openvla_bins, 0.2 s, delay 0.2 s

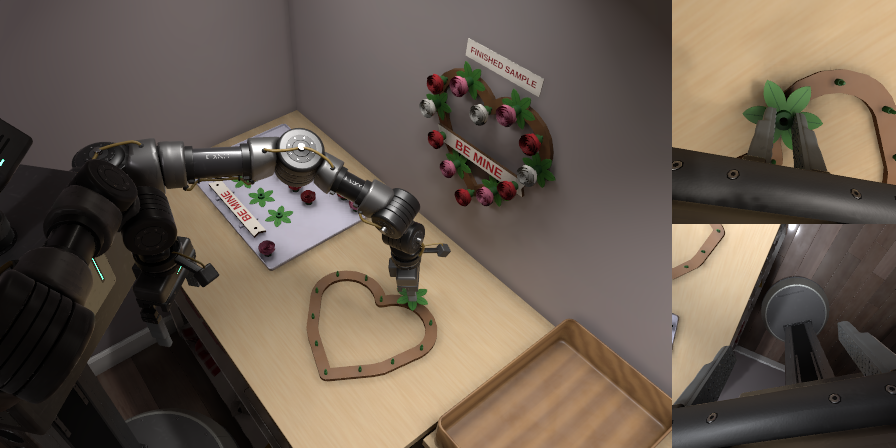R -257 139 940, 2 69 72, -22 71 -67, 110. L 188 167 1403, 19 69 69, -15 72 -68, 19. Base. Camera 1190, -2 -69 -72

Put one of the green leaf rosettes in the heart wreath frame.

128 128 128 128 128 128 255 128 132 132 128 128 128 1 128 128 128
